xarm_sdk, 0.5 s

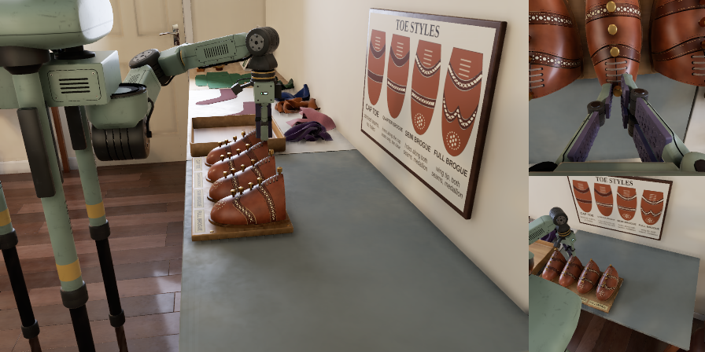R 574 176 943, 0 0 -100, 8 100 0, 11. Base. Camera 405 -995 1312, 13 91 -39, 99 -15 -1
arm.set_servo_cartesian([574.2, 176.3, 942.8, 179.8, 0.1, 175.1])
arm.set_gripper_position(77)
base.move(0.0, 0.0, 0.0)

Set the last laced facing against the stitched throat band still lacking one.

arm.set_servo_cartesian([574.1, 176.3, 942.8, 179.7, 0.0, 175.1])
arm.set_gripper_position(512)
base.move(0.0, -0.2, 0.0)
